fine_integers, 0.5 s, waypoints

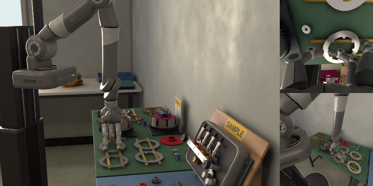R 403 20 20, 2 -3 -100, 41 -91 4, 11, tips 0 -20 157, 30 112 166, 0 15 161, -30 113 166. Base. Camera 1012 -1365 594, -31 93 -22, 95 32 -1
40292,2032,1972,30346,6586,128,1134,0,-1967,15687,3034,11247,16619,0,1497,16066,-3034,11268,16646,0,0,0

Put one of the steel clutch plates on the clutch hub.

40202,2448,7448,30413,6483,92,38,0,-1762,15628,3034,11185,16659,0,897,15766,-3034,11283,16580,-54,0,3
